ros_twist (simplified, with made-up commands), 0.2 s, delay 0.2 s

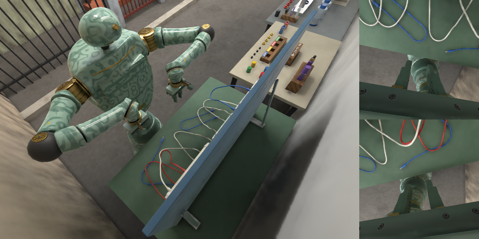R 321 -138 1099, 1 1 -100, -1 -100 -1, 30. L 325 140 1095, 1 0 -100, 0 -100 0, 30. Base. Camera 751 -281 1859, -37 36 -86, 76 64 -6

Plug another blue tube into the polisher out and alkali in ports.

right_twist: {linear: {x: 0.000, y: 0.000, z: 0.000}, angular: {x: 0.00, y: 0.00, z: 0.00}}
right_gripper: {position: 0.030}
left_twist: {linear: {x: 0.000, y: 0.000, z: 0.000}, angular: {x: 0.00, y: 0.00, z: 0.00}}
left_gripper: {position: 0.030}
cmd_vel: {linear: {x: -0.018, y: 0.198}, angular: {z: 0.01}}
